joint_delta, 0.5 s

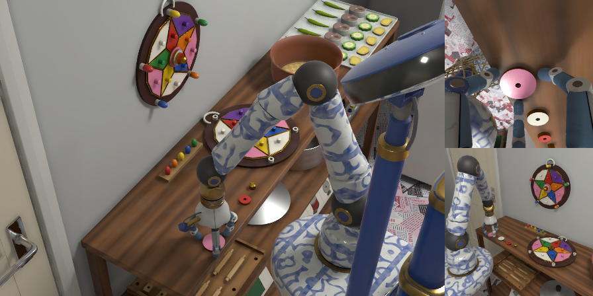R joints -3 18 36 129 -17 38 92, 336 200 855, -1 0 -100, 76 -65 -1, 67, tips 0 -42 147, 35 21 147, -36 21 147. Torso joints 471. Base. Camera -392 997 2179, 48 -55 -68, -75 -66 0

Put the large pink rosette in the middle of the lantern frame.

R495505496503494493506473t500509498i491495498m509495498 B500500500
